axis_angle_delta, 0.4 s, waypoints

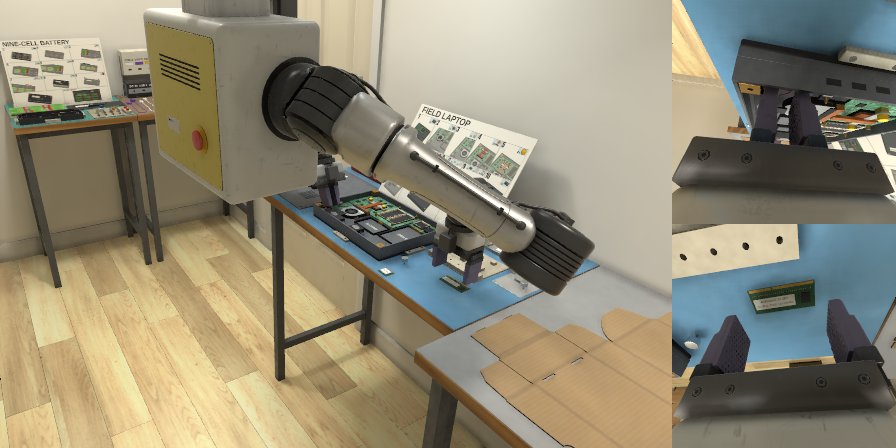R 398 -236 44, 0 0 -100, -4 -100 0, 79. L 396 205 45, -3 -42 -91, 100 -8 0, 15. Base. Camera -433 -840 624, 57 70 -44, 79 -62 3

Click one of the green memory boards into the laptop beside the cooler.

right position: 0.0 0.0 0.0
left position: 0.0 0.1 2.8; rotation: 0.59 0.76 0.28 0.1
base: 0.0 0.0 0.0
